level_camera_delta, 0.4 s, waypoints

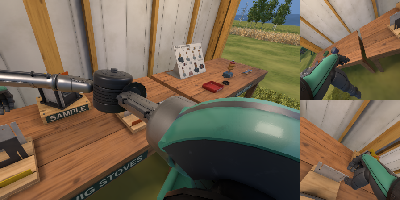R -481 325 354, -3 100 6, -56 -7 83, 24, tips 15 28 124, 21 66 125, 4 66 126, -13 67 122, -28 69 109. L -504 165 -305, 0 100 0, 86 0 -51, 96, tips 15 12 123, 21 -106 124, 4 -106 125, -13 -107 122, -28 -104 102. Base. Head -59 30. Camera 506, 4 54 84, 100 -7 0

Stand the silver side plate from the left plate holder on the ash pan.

R466520483500489501499t500500500i500500500m500500500r500500500l500499500 L500500500500501500500 B500500500
